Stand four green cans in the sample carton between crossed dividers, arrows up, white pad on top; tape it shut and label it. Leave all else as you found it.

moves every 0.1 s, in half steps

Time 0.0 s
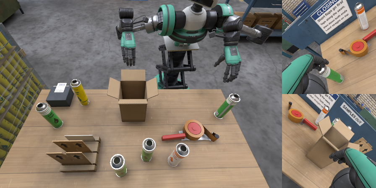C552 R492628417499600500514500401096t515488623i521606624m504606625r487607622l472604602e473637501 L612628388500600500486500599096t515512623i521394624m504394625r487393622l472396602e682606448

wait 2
Ri501500500r500489501l500498501
Ri502500500m501500500r500458494l502476507
Rm502500500r502436467l506446496
Rm502500500r503448447l507438468
Ri501500500r502475456l504462454
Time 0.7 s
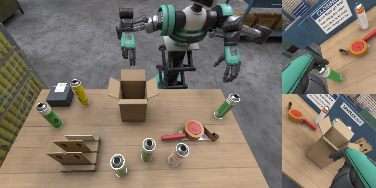C552 R492628417499600500514500401096t515488623i523606624m506606625r489543592l477551598e473637501 L612628388500600500486500599096t515512623i521394624m504394625r487393622l472396602e682606448

Rr501496479l502488462
Rr500500495l500500484
Ri500498501r500501495l501500494
R500482500t500506501i500491501m500494500
R500456500t500511501i500486501m500488500
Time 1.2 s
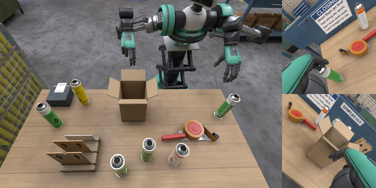C552 R492627417499600500514500401096t515489623i524602625m506605625r490540567l479539560e473636501 L612628388500600500486500599096t515512623i521394624m504394625r487393622l472396602e682606448

R500446500t500511501i500488500m500488500
R501458502t500513500i500490499m500488500
R500476500t500513500i500489500m500488500
R500488500t500513500i500488500m500488500
R500494500t500513500i500487500m500488500
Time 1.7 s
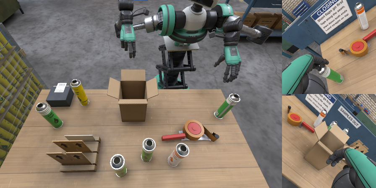C552 R492619417499600500514500401059t515509624i524582625m506585625r490540567l479539559e472631497 L612628388500600500486500599096t515512623i521394624m504394625r487393622l472396602e682606448

Rt500511500i500488500m500488500
Rt500510500i500489500m500488500
Rt500509500i500495500m500490500
Rt500504500i500496500m500495500
Rt500503500m500497500
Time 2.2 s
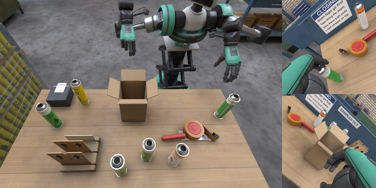C552 R492618417499600500514500401030t515523624i524568625m506569625r490540567l479539559e472630497 L612628388500600500486500599096t515512623i521394624m504394625r487393622l472396602e682606448

R500496500t500500499i500499500 L501496502
R501488502t501508498i500496499m500495498r500501498l500500499e501494497 L501488502e496502499
R501476502t500502500i501500500m500499500r500500499l500500501e502486495 L501474502e490500501
R499464504498500501500t500505499i500497499m500497499r500500499l500501500e501474497 L499462503498500501500e487490507
R499456504t499497501i500502500m500502501r500500501l500500501e502462499 L499452504e486478509
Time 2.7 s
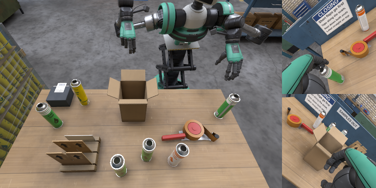C552 R492614417499600499514499401023t515528624i524566625m506566625r490540566l479539559e472627496 L612623388500600500486500599096t515512623i521394624m504394625r487393622l472396602e680605449

R501448504t500499501e499454498 L499446504e484470510
R501444502i500502501e499448496 L501444502e484468510
R500454500e500454500 L502456499e487470511
R499456498e501454504 L499456498e489466510
R502456499e499454504 L500456500e489462510
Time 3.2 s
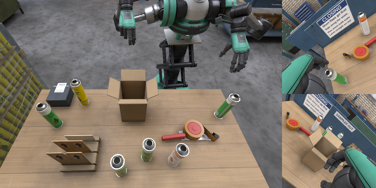C552 R492601418499600499514499401025t515527625i524567626m506567625r490540566l479539560e472615495 L612610388500600500486500599096t515512623i521394624m504394625r487393622l472396602e677597451

R500458500e499456504 L501458502e491466510
R500462500e501460504 L502462499e491468510
R500458500e501456504 L499460498e489466510
R500456500e499454504 L500456500e489462510
R500456500e499452504 L500456500e491462510
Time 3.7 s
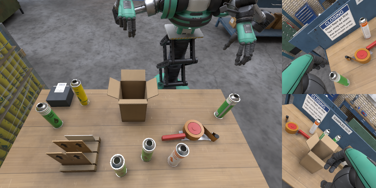C552 R492590418499600499514499401025t515527625i524567626m506567625r490540566l479539560e472604496 L612599388500600500487500599096t515512623i521394624m504394625r487393622l472396602e674588454

R500458500e501454502 L500458500e490464508
R502456499e501456502 L500458500e490466508
R501458497e501458502 L502460499e490466508
R499458498e501458502 L500460500e490466508
R500458500e502458499 L500458500e487466507
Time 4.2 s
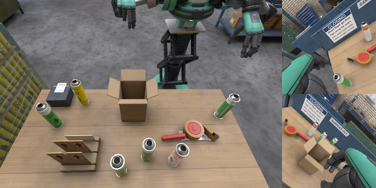C552 R492579417499600499514499401025t515527625i524567626m506567625r490540566l479539560e472592497 L612589388500600500486500599096t515512623i521394624m504394625r487393622l472396602e672579456

R500458500e502458499 L500458500e487468507
R502460499e504460499 L502460499e487470507
R502466499e506466498 L502468499502500499500e487474507
R502476499e507480495 L499480498e487484507
R499490498502500499500e506494494 L499492498e488500502
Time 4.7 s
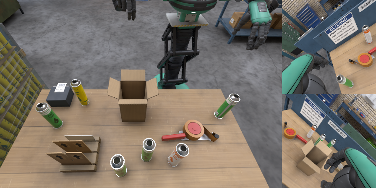C552 R492570417499600499514499401025t515527625i524567626m506567625r490540566l479539560e473583497 L612580388500600501486499599096t515512623i521394624m504394625r487393622l472396602e669572457

R499500498 Le494508500
hold
hold
R501494502
hold
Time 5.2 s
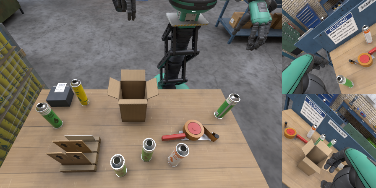C552 R492570417499600500513500401025t515527625i524567626m506567625r490540566l479539560e473584496 L612580388500600501486499599096t515512623i521394624m504394625r487393622l472396602e668573457

hold
B500497501
B500492504
B499486506
B499482508
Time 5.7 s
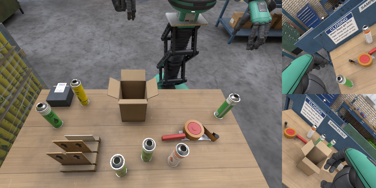C552 R492570416499600500514500401025t515527625i524567626m506567625r490540566l479539560e471584494 L611580388500600501486499599096t515512623i521394624m504394625r487393622l472396602e666573458

B499477510
B499473513
B498469514
B498465516
B499461518
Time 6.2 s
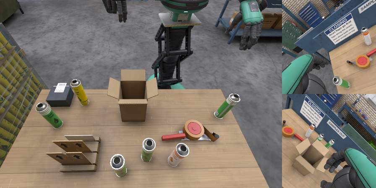C552 R482570410499600500519500402025t515527625i524567626m506567625r490540566l479539560e458583488 L603580387500600501481499598096t515512623i521394624m504394625r487393622l472396602e654573460

B499457520
B499454520
B498451522
B498448523
B498446525
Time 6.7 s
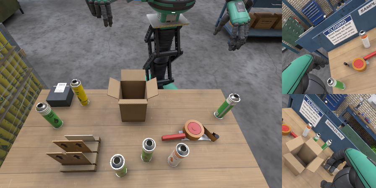C552 R467570399499600500526500403025t515527625i524567626m506567625r490540566l479539560e438583475 L589580385500600501474499597096t515512623i521394624m504394625r487393622l472396602e636573461

B498445525
B498444526
B498443525
B499442526
B499442526
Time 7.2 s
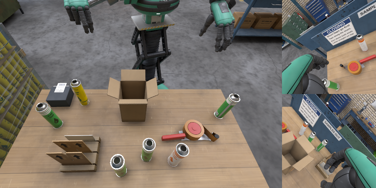C552 R450570385499600500535500406025t515527625i524567626m506567625r490540566l479539560e414583457 L573580382500600501465499594096t515512623i521394624m504394625r487393622l472396602e613573462

B498443526
B498444525
B498445525
B499446524
B498449523
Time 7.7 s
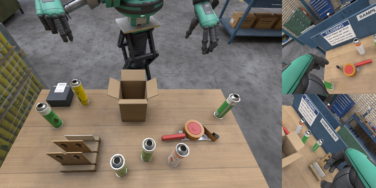C552 R435570369499600500543500410025t515527625i524567626m506567625r490540566l479539560e393583438 L558580377500600501457499590096t515512623i521394624m504394625r487393622l472396602e590573460

B498451522
B498454521
B499457520
B499461518
B499465516
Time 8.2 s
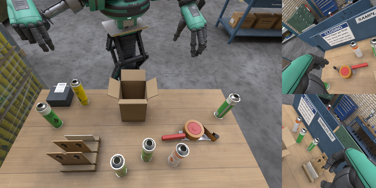C552 R424570355500600500549500413025t515527625i524567626m506567625r490540566l479539560e377583420 L546580372500600501451499587096t515512623i521394624m504394625r487393622l472396602e572573457

B498469514
B499473512
B499477510
B499482508
B499487506
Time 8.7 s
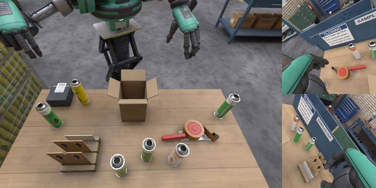C552 R418570346500600500553500415025t515527625i524567626m506567625r490540566l479539560e369583410 L539580368500600501447499585096t515512623i521394624m504394625r487393622l472396602e562573455

B500492504
hold
hold
hold
hold
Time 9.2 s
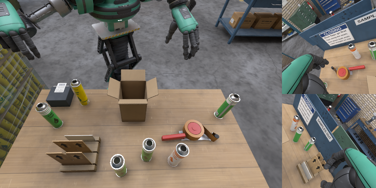C552 R418570345499600499553500415025t515527625i524567626m506567625r490540566l479539560e367583409 L539580368500600501447499585096t515512623i521394624m504394625r487393622l472396602e560573454

hold
hold
hold
hold
hold
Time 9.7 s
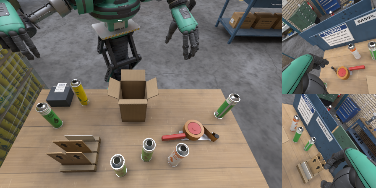C552 R417570345500600500553500415025t515527625i524567626m506567625r490540566l479539560e367583409 L538580368500600501447499585096t515512623i521394624m504394625r487393622l472396602e560573454

R505520485498506505500
R510544467495512510500
R516570450493518517500
R520584438492522520500
R523592433490522520500
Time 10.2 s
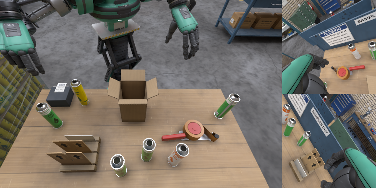C552 R420582336489599496543501410025t515527625i524567626m506567625r490540566l479539560e367582409 L539580368500600501447499585096t515512623i521394624m504394625r487393622l472396602e560573454

R524588434490522520500e490440491
R517572447491518516500e488420491
R507554459494516513500e510482481
R510544467494512508500e531544474
R518542468494510508500
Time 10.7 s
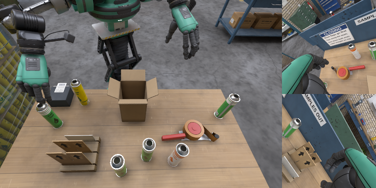C552 R424599323475597493529501404025t515527625i524567626m506567625r490540566l479539560e368576405 L539580368500600501447500585096t515512623i521394624m504394625r487393622l472396602e560573454

R517558458494514513500
R521576444491520518500
R524590434490522520500
R525592432491522522500
R521582440490520520500
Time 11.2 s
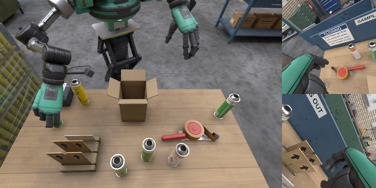C552 R428618309461592493513498401025t515527625i524567626m506567625r490540566l479539560e385591396 L539580368500600501447499585096t515512623i521394624m504394625r487393622l472396602e560573455

R518568449491518516500
R512552462492514513500
R508538474495510510500
R505524483
R500512489497502503500
